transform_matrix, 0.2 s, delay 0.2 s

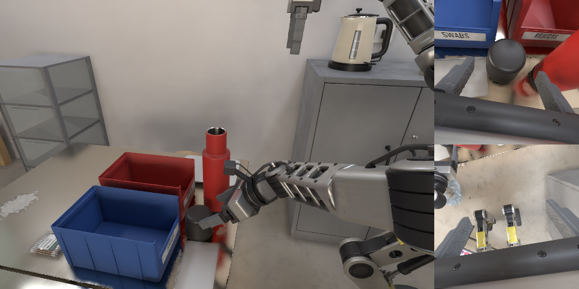R 450 -168 451, 3 0 -100, 2 -100 0, 110. L 607 59 89, 74 -16 -66, -21 -98 0, 91. Camera 504 530 523, 18 -87 -46, -98 -20 0
right matrix: 0.999 0.023 0.032 0.450 0.023 -1.000 0.003 -0.168 0.032 -0.002 -0.999 0.451; gripper: 0.110
left matrix: 0.645 -0.210 0.735 0.607 -0.140 -0.978 -0.157 0.059 0.752 -0.002 -0.660 0.089; gripper: 0.091

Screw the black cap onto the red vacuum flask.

right matrix: 0.949 0.188 0.252 0.493 0.182 -0.982 0.048 -0.156 0.257 0.000 -0.966 0.398
left matrix: 0.645 -0.200 0.738 0.647 -0.133 -0.980 -0.150 0.050 0.753 -0.001 -0.658 0.054
